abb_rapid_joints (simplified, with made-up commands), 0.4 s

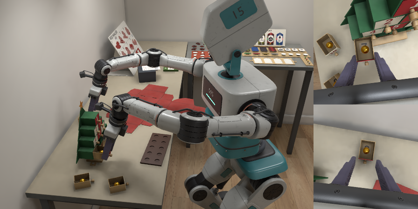R joints 96 38 -88 68 77 -84 50, 655 -308 864, 32 -11 -94, -33 -94 0, 56. L joints 108 18 -105 77 98 -69 33, 601 45 870, 31 -15 -94, -43 -91 0, 46. Torso joints 220. Base. Camera 587 1027 1649, -17 -85 -50, -98 21 -3
T_ROB_R: MoveAbsJ [96.1,37.7,-88.5,68.4,77.2,-83.8,50.3], v10, fine, tool0;
T_ROB_R: g_MoveTo 55.8;
T_ROB_L: MoveAbsJ [107.6,18.3,-104.6,76.8,97.8,-68.5,33.0], v10, fine, tool0;
T_ROB_L: g_MoveTo 45.8;
Set_torso [220.1];
Set_base [0.0,0.0,0.0];

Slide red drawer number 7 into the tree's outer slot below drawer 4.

T_ROB_L: MoveAbsJ [107.4,17.8,-104.4,75.8,97.8,-68.5,32.5], v10, fine, tool0;
T_ROB_L: g_MoveTo 44.6;
Set_base [-0.1,0.0,0.0];
